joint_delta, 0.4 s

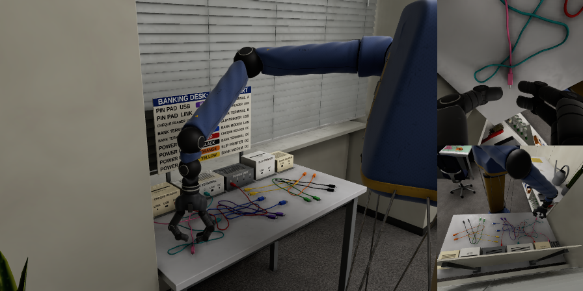R joints 90 0 -123 87 -52 4 -30, 690 183 52, -5 9 -99, -89 -46 0, 25, tips 0 -24 159, 15 23 160, -15 23 160. Torso joints 857. Camera 118 1081 721, 44 -85 -29, -89 -45 -2

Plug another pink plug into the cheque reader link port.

R506496488497511512467499t500500500i500500500m500500500 T502
